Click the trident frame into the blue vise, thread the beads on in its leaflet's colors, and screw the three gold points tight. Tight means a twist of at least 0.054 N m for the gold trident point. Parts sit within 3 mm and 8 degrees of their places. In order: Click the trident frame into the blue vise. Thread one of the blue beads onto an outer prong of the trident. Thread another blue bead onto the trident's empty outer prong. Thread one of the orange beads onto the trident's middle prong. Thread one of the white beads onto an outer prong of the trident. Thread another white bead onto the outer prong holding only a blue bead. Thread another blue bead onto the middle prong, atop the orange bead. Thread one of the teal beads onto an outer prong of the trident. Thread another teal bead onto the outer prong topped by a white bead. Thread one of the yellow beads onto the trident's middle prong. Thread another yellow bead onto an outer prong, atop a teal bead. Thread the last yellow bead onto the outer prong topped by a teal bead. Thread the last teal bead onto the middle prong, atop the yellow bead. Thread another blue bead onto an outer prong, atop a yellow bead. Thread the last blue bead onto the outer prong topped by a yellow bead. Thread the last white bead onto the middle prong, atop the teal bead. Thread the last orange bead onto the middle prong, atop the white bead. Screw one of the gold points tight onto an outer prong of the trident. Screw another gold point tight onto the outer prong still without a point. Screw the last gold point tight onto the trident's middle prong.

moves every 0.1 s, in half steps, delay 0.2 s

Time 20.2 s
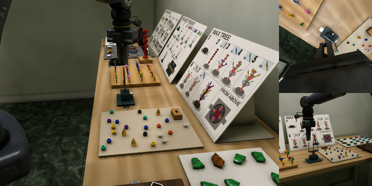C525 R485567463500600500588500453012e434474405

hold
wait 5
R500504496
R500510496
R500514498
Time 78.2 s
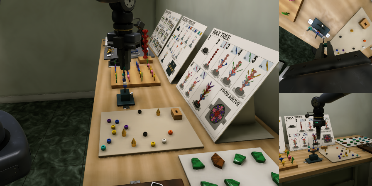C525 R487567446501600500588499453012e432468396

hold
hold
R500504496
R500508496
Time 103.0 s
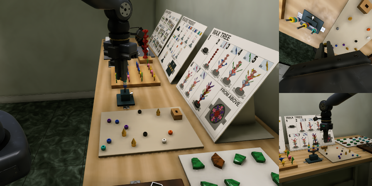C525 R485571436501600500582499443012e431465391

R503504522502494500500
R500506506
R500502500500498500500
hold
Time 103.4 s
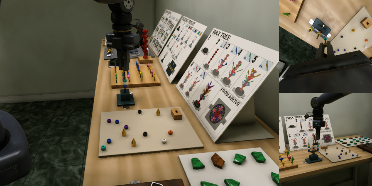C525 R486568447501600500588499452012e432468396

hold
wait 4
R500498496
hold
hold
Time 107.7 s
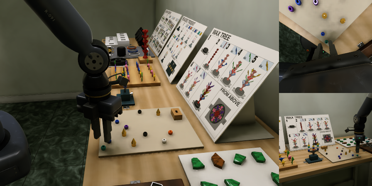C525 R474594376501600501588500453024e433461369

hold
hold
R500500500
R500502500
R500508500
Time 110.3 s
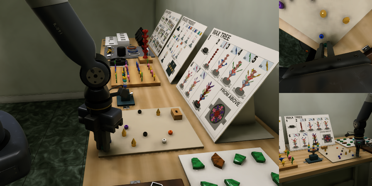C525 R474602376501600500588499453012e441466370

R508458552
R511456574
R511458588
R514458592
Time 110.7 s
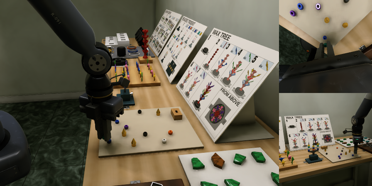C525 R475594382501600500588499453012e435462372

R514460592
R514460592
R514458594
R514460592
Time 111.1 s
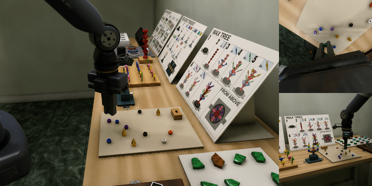C525 R478585402501600500588499453012e430461379

R514460592
R514458592
R514458592
R514460592
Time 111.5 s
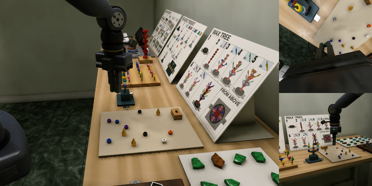C525 R481576423501600500588499453012e429462386

R514460592
R511468584
R511478574
R508492552
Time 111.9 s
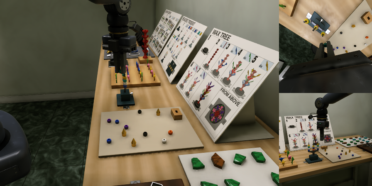C525 R484567443501600500588499453012e430466394

R503504526
R500506508
R500502500
hold
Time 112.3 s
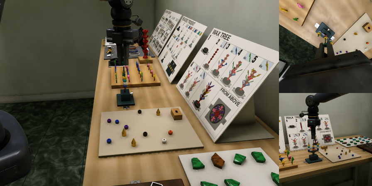C525 R485565455501600500588500453012e432470400

hold
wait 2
R500498496
hold
hold
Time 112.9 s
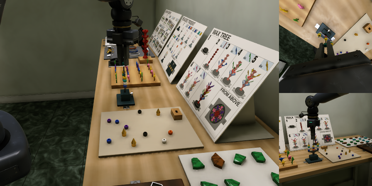C525 R485565455501600501588500453012e432470400

hold
R498502498
R498508498
R500514498
R500520498
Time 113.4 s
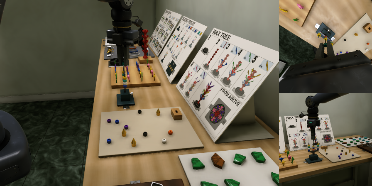C525 R485566455501600501588500453012e432470400

R500534498
R500542498
R500538498
R500526498500500500512
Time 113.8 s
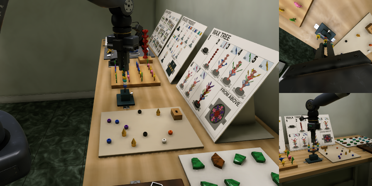C525 R486572455501600501588500453012e434471402

hold
R498502498
hold
hold
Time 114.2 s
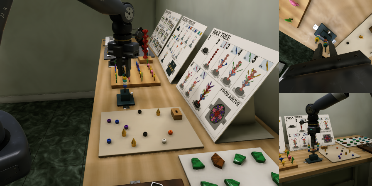C525 R486577455501600501588500453024e436474403

R500498498
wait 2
R500486498
R500470498
R498450490
R497440476
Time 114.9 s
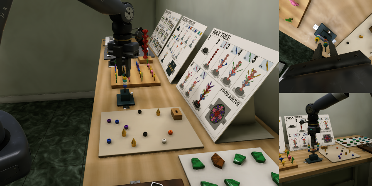C525 R486576455501600501588500453024e435473403

R492462442
R489496410
R488522396
R488534398
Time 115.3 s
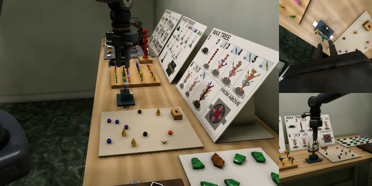C525 R485566449501600501588500453024e431468397

R486538400
R486540400
R488540402
R488542402
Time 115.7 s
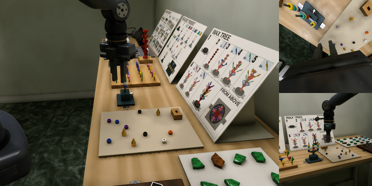C525 R482573427501600501588500453024e429463387

R488540402
R488540402
R486540404
R486540408
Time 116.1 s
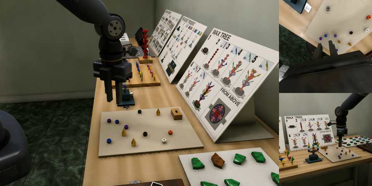C525 R480582406501600501588500453024e429461379

R491538428
R494538448
R497534472
R498526490
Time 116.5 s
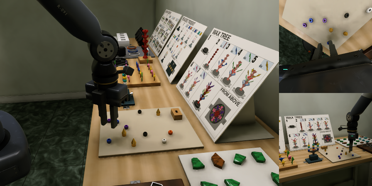C525 R478591387501600501588500453024e433462373

R498514498
hold
hold
hold
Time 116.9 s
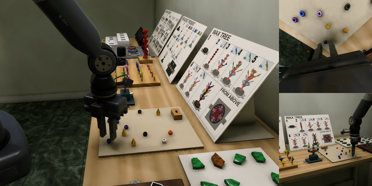C525 R477597383501600500588499453024e438464373

hold
R502500500
R502500502
hold
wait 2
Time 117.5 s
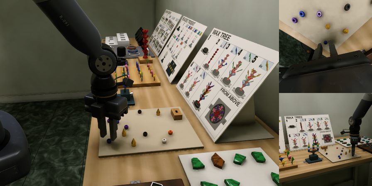C525 R477597383501600500588499453024e438465373

R498508498
R498518498
R500520500
R500518500
hold
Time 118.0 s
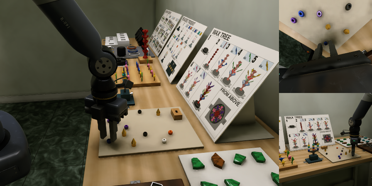C525 R477599383501600500588499453024e440465374

R498502498
R498500498500500500476
hold
R500500500
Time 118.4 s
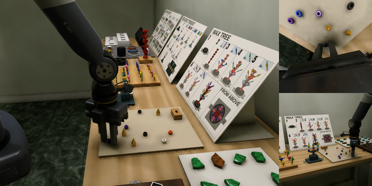C525 R477602384501600500588499453024e442467374

hold
hold
hold
R500486500
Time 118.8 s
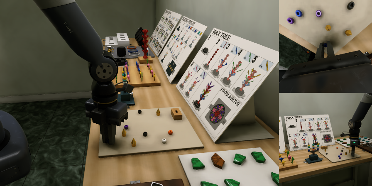C525 R477602384501600500588499453012e442467374

R500472506
R501458530
R504450556
R507446578
R509448588
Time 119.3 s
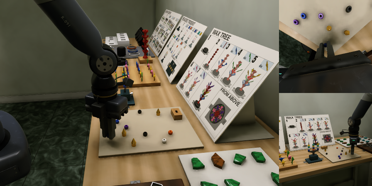C525 R478596386501600500588499453012e438464375

R510448594
R510448596
R510448596
R510448592
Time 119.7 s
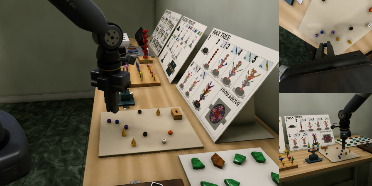C525 R479585405501600500588499453012e431462380

R508448592
R508448594
R510452594
R510456598
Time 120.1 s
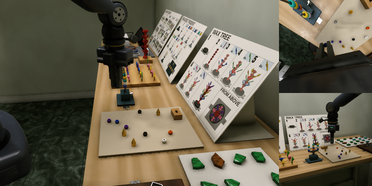C525 R481573426501600500588499453012e428462386

R510470600
R510484598
R507500584
R507512566
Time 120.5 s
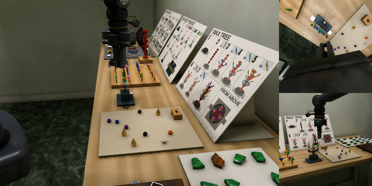C525 R483564448501600500588500453012e430466396

R503520538
R501524516
R500514502
hold
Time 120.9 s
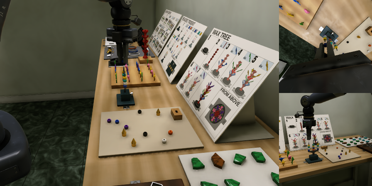C525 R484566463500600500588500453012e433473405

hold
hold
hold
R500498496
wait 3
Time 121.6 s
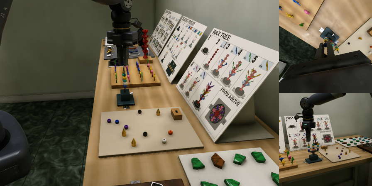C525 R485568463500600501588500453012e434474406

R498504496
R498510496
R500514498
R500518498
R500520498
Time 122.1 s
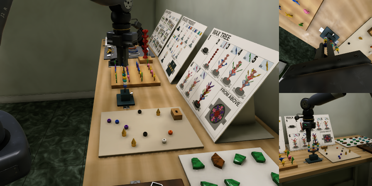C525 R484569463500600501588500453012e434474406

R500518498500500498512
R500510498
hold
hold
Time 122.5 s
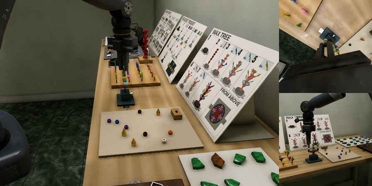C525 R485573463501600500588499453012e435475407

hold
hold
R498488498
R498474496
R498452488500504500500
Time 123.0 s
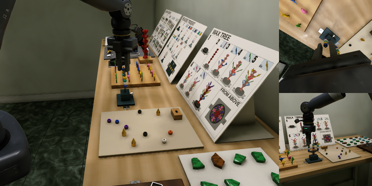C525 R485574463501600500588499453024e435475407

R499438474500508500500
R496462442500518500500
R495496414500530502500
R492526406500534502500
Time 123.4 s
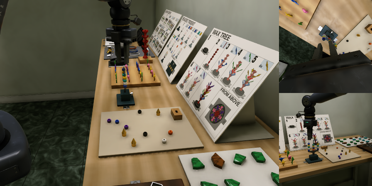C525 R484564459501600500586499449024e432472403

R493546410500534500500
R493554414500532500500
R493556414500532500500
R493556416500534500500
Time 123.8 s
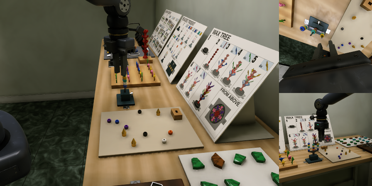C525 R483571439501600501570500429024e430466394

R493556416500534500500
R495556416500532500500
R495554422500530500500
R494548438500524500500
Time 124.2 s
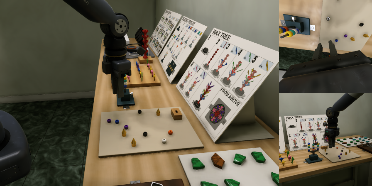C525 R482584421500600501550501414024e432465388

R494542458498516498500
R497536478498508498500
R500526492
R500514498
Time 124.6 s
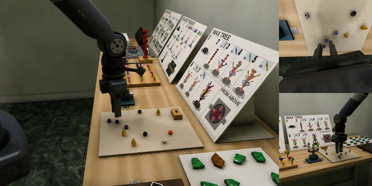C525 R481594410501600500536500407024e437467386

R500504500500500500500
hold
hold
hold
hold
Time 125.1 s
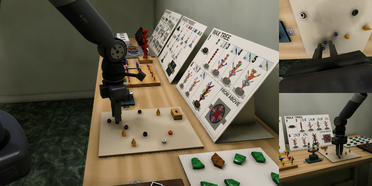C525 R481597409501600500536500407024e440468387

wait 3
R500508500
R500518500
R500520500
R500516500
R498510500
hold
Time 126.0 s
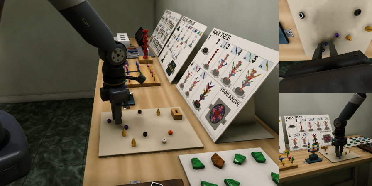C525 R481600410501600500536500407024e442470388

hold
R500498498500500500476
hold
hold
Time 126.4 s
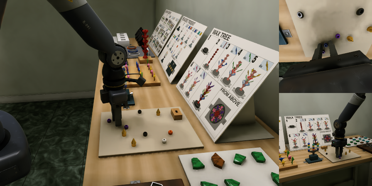C525 R481602410501600500536500407024e443471389

hold
hold
hold
R500490500
R500476502
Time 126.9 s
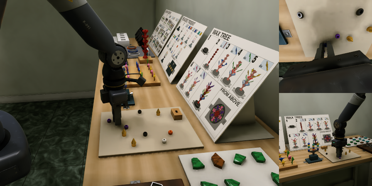C525 R481602410501600500536500407012e443471388

R501460514500492500500
R503450530500482500500
R506444546500472500500
R508444556500468500500
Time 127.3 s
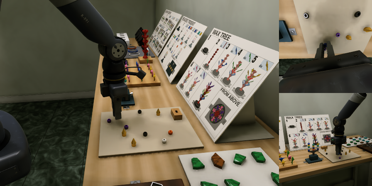C525 R481595412501600500540500408012e440469387

R508446560500466500500
R510446558500466500500
R510444558502466502500
R508446558502466502500
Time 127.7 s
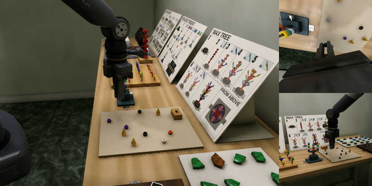C525 R483583424501600500561499420012e434466389

R506448558500466500500
R508450558500468500500
R508460556500470500500
R508476550500474500500
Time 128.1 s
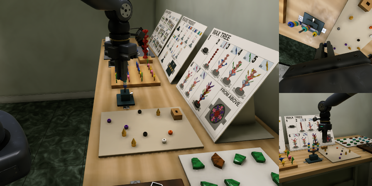C525 R485571437501600500579500439012e431466392

R505492534500484500500
R503506518502492500500
hold
hold
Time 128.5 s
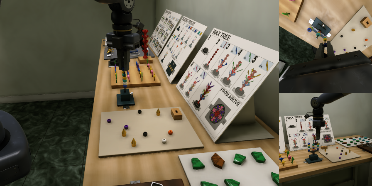C525 R486567447500600500588500452012e432468396

hold
hold
R500504498
R500510500
R500516500
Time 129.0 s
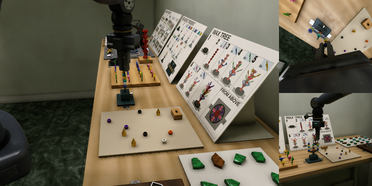C525 R486568447501600501588500453012e432468397

R498518498
R500524498
R500520500500500500512
R500512500
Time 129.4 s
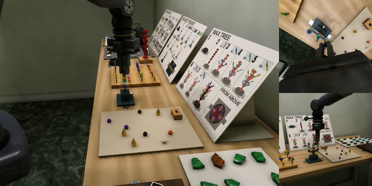C525 R486572447501600501588500453012e433469398

hold
hold
hold
hold
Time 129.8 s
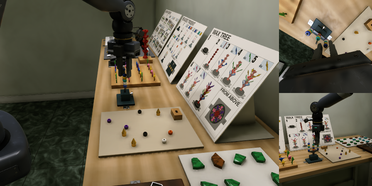C525 R487574447501600500588500453024e434470399

R498486498
R500476494
R509468478
R520466457
R530484435
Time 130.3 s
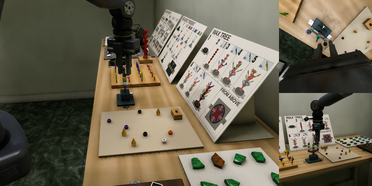C525 R487571447500600500588500453024e434469398

R537508419
R541526412
R541534412
R539538414
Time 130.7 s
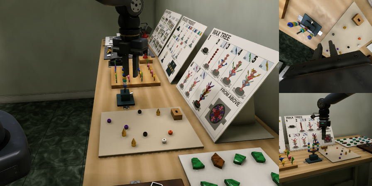C525 R494569432501600501588500453024e434467391

R539538414
R539536416
R539538414
R539538414
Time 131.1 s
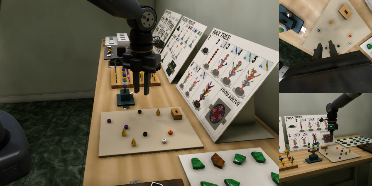C525 R503578413500600501588500453024e441468385

R539536416
R539536416
R537536421
R528536439
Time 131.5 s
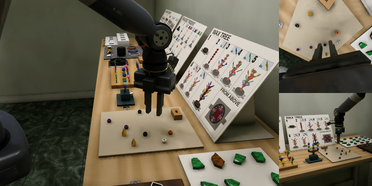C525 R512586395500600501588500453024e449472378

R518534457
R509530478
R502524492
R500514500
